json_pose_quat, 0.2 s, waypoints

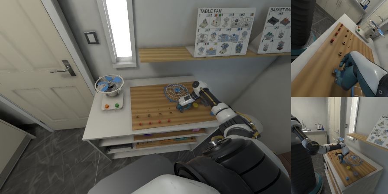R 365 -506 38, -2 -5 -100, 39 92 -5, 5, tips 18 32 107, 18 61 108, 6 43 74, -10 40 66, -21 39 60. Base. Head -26 47. Camera 70 -41 705, 60 -30 -74, -44 -90 0
{"arm": {"position": [0.365, -0.506, 0.038], "rotation": [0.004, -0.198, -0.980, 0.027], "gripper": 0.005, "thumb": [0.018, 0.032, 0.107], "index": [0.018, 0.061, 0.108], "middle": [0.006, 0.043, 0.074], "ring": [-0.010, 0.040, 0.066], "little": [-0.021, 0.039, 0.060]}, "base": [0.000, 0.000, 0.000], "head": [-0.455, 0.822]}

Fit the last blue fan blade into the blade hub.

{"arm": {"position": [0.365, -0.506, 0.032], "rotation": [0.004, -0.203, -0.979, 0.026], "gripper": 0.006, "thumb": [0.018, 0.033, 0.106], "ring": [-0.009, 0.040, 0.066]}}
